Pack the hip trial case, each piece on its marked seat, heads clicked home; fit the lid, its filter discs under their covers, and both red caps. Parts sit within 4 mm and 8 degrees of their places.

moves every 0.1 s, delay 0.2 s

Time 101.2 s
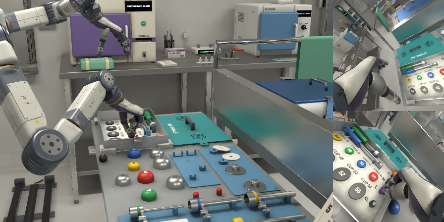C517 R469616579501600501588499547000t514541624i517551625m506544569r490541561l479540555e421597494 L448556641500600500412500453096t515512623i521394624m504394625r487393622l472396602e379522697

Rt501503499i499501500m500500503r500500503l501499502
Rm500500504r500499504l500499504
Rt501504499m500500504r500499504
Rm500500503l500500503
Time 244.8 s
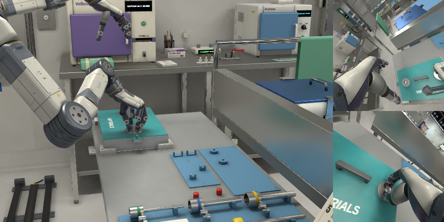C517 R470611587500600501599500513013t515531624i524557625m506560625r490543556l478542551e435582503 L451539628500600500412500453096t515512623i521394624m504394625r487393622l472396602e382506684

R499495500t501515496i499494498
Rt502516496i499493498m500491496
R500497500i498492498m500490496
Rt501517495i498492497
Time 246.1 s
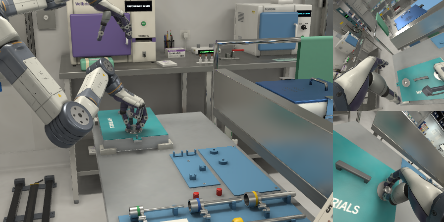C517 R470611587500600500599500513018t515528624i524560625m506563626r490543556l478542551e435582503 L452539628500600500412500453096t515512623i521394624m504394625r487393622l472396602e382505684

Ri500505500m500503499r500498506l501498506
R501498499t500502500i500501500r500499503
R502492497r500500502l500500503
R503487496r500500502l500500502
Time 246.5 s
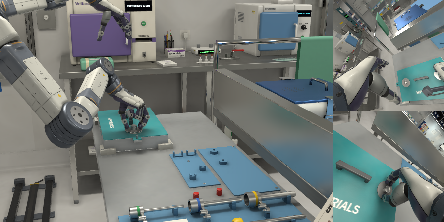C517 R470611587500600500599500513030t515524624i524569625m506569625r490541561l478540555e435582503 L451539628500600500412500453096t515512623i521394624m504394625r487393622l472396602e382505684

R502491497
Rr500500502l501499502
Rr500500502l501500501
Rl501500501
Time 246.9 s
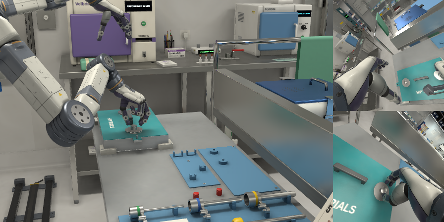C517 R471607586500600500599500513028t515525624i524569625m506569625r490541563l478539558e436581503 L451539628500600500412500453096t515512623i521394624m504394625r487393622l472396602e382505684

hold
Rt500494501i499507502m500494497r500499501
Rt500482502i497520502m499480483
Rt500470500i493531499m499475465r500499501
Rt500469498i493529497m500482456
Rt500478496i494518496m501495470
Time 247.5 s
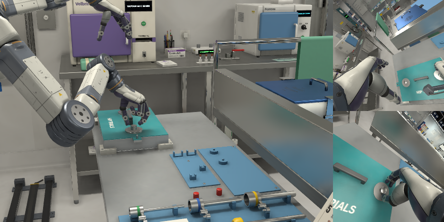C517 R471607586500600500599500513034t515520626i523576627m506561621r490540565l479539559e436581503 L451539628500600500412500453096t515512623i521394624m504394625r487393622l472396602e382505684

Ri497508498m501499486
Rt500497499m501500495
Rt500499500m500499496
Rm500500497
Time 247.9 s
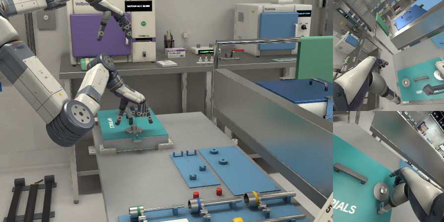C517 R471607586500600500599500513071t515489623i516605624m506544578r490540566l479539559e436581503 L451539628500600500412500453096t515512623i521394624m504394625r487393622l472396602e382505684

R504499495500499500500t500516501i500483502
R510496485t500512502i500488502e505491483
R518495473500498500500t500514501i500485501
R525496462500497500500t500510500i500489500
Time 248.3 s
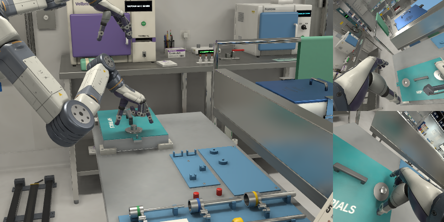C517 R471607586500600500599500514068t515490624i515603625m506543575r490540566l479539559e436581502 L451539628500600500412500453096t515512623i521394624m504394625r487393622l472396602e382505684

R528498457500496500500t500510500i500489500
R529499455500496500500t500510500i500489500
R529499456500495500500t500510500i500489500
R529500456500495500500t500509500i500488500
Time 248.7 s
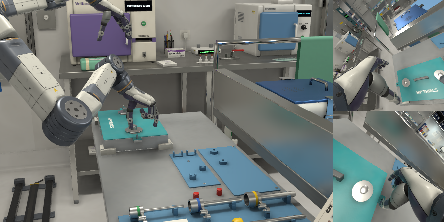C517 R481605571500600500598500518041t515507625i515584626m506543575r490540566l479539559e437574487 L452539628500600500412500453096t515512623i521394624m504394625r487393622l472396602e382506684

R529500456500495500500t500509500i500492500e495470462
R529500456501494500500t500509500i500494500
R529500456501494500500t500500499i500496499
R530500455500494500500t501506498i501489498m500500498r500500499l500500499
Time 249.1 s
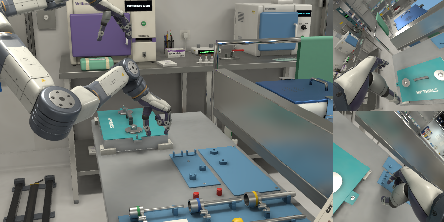C517 R492605555500600499597500524026t515517625i515572626m506543574r490540566l479539559e435563470 L451539628500600500412500453096t515512623i521394624m504394625r487393622l472396602e382506684

R530499456500494500500t500502499i500497499m500501500r500500501l500500501
R529500456500495500500t501509499i501493499m500500499r500500499l500500499
R529500456500495499500t500502501i499504501m500500501r500500501l500500501
R530501456500495499500t500502500i500498500r500500499l501500500
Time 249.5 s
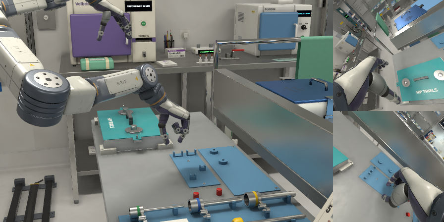C517 R506605534499600500594501534014t515524624i516563624m506543573r490540565l479539559e433551460 L451539628500600500412500453096t515512623i521394624m504394625r487393622l472396602e382506684

R529503457500495500500t500499501i499505501r500500501l500500501
R529505456500495500500t499499500
R529508457500495500500
R528512458500496499500
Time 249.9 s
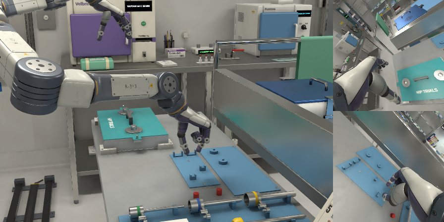C517 R519606516500600500591500541012t516527624i516564625m506543574r490540566l479539560e432544456 L451539628500600500412500453096t515512623i521394624m504394625r487393622l472396602e382506684

R523518465500497499500
R517523474
R510522486
R504514494
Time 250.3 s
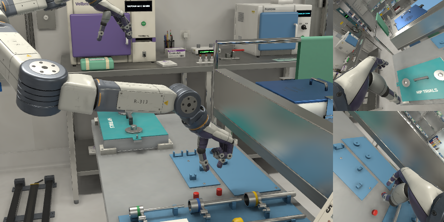C517 R530611498500600500589500546014t515526624i515567625m506543574r490540566l478539560e434547458 L452539628500600500412500453096t515512623i521394624m504394625r487393622l472396602e382506684

R501506498
R499502500
hold
hold
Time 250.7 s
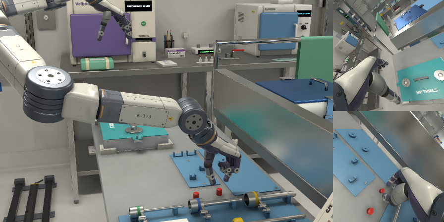C517 R533617495500600500589500546014t515526624i515567625m506543574r490540566l478539560e435551461 L452539628500600500412500453096t515512623i521394624m504394625r487393622l472396602e382506684

hold
R500507500
R500513501
R500515501
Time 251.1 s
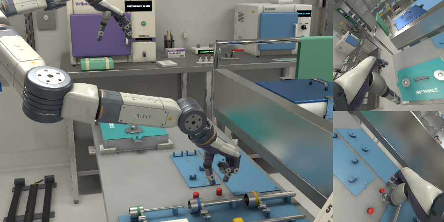C517 R533617495500600500589500546014t515526624i515567625m506543574r490540566l478539560e435551461 L451539628500600500412500453096t515512623i521394624m504394625r487393622l472396602e382506684

R500512500t500505500i500495500
R500508500
R500505499i500495500
Rt500504500i500494500
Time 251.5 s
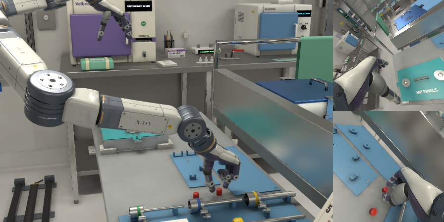C517 R533623495500600500589500546013t515527624i515567626m506543574r490540566l478539560e435554463 L452539628500600500412500453096t515512623i521394624m504394625r487393622l472396602e382506684

Ri500495500
Rt500503500i500494500
Rt501500500i500498499
Rt501507498i501492497m500500499r500500499l501500499
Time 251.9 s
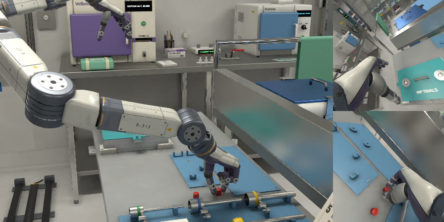C517 R533624495500600500589500546005t515532624i515560626m506543574r490540566l478539560e436554464 L451539628500600500412500453096t515512623i521394624m504394625r487393622l472396602e382506684

Rt501513496i502487495m500500497r500500497l501500497
Rt502518494i503484494
R500498500m500500497r500500497
R500495501m500500497r500500497l501500497
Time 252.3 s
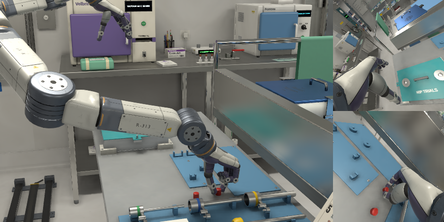C517 R533624495500600500589500546003t515532624i516557625m506544573r490540565l479539559e435554464 L451539628500600500412500453096t515512623i521394624m504394625r487393622l472396602e382506684

R500488501m500500497
R499478502m500500497r500500497
R495465509500499501500m500500497r500500497l500500498
R490458519500498501500
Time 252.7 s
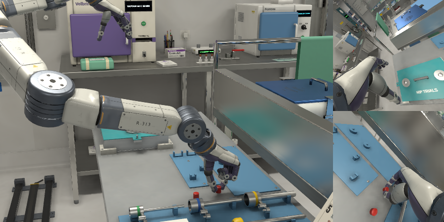C517 R533622495500600500589500546002t515533624i517557625m506544569r490540562l479539555e435553463 L452539628500600500412500453096t515512623i521394624m504394625r487393622l472396602e382506684

R485464533500497500500m500500497r500501497l500500498
R480477544500496500500e499489494
R477489550500495501500m500500497l500501498e501496499
R476495551500494500500
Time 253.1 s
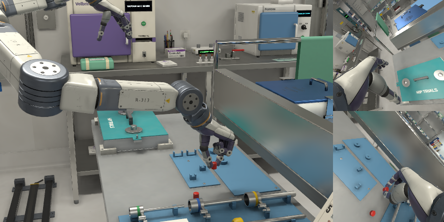C517 R529606503500600500588500548002t515533624i517557625m506544566r490540559l479539553e434546458 L451539628500600500412500453096t515512623i521394624m504394625r487393622l472396602e382506684

R475500552501493500500m500501498r500501499
R476500552501493500500
R476500551500493501500r500501499l500501499
R476500551500493501500
